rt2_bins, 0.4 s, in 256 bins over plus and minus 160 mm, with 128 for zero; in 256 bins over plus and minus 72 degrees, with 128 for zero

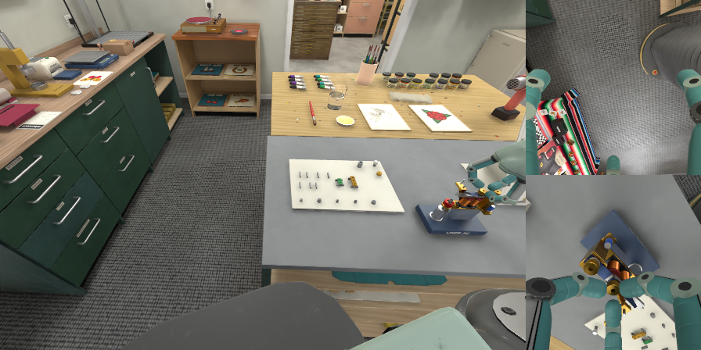R 276 -667 142, 10 -3 -99, 4 100 -3, 17, tips 0 -16 133, 14 8 133, -14 8 133. L 336 443 397, 0 0 -100, 0 -100 0, 142, tips 0 82 147, 71 -41 147, -71 -41 147. Base. Head -18 45. Camera 100 -26 564, 67 -22 -71, -31 -95 0

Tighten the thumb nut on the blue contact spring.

0 128 127 129 121 133 210 225 128 128 128 128 128 128 128 128 128 128 128 128 128 128 128 0 128 128 128 128 128 128 128 128 128 128 128 128 128 128
